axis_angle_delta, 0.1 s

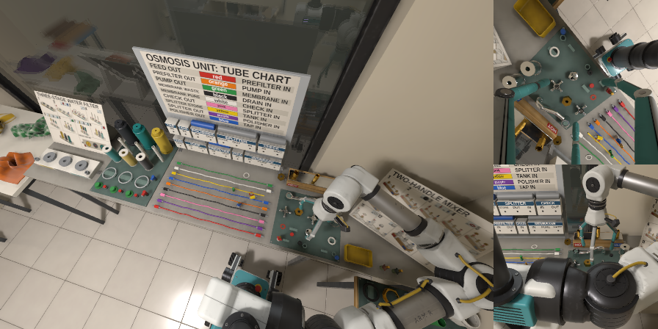R 393 -153 156, 0 0 -100, -41 91 0, 121, tips 0 -67 200, 58 34 200, -58 34 200. Base. Camera 99 16 973, 47 19 -86, 36 -93 -1

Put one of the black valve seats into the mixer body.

position: -1.4 0.1 -2.2; rotation: 0.01 0.01 1.00 7.2; gripper: 10.2; thumb: 0.0 1.1 0.0; index: -1.0 -0.6 0.0; middle: 1.0 -0.6 0.0
base: 0.0 0.0 0.0
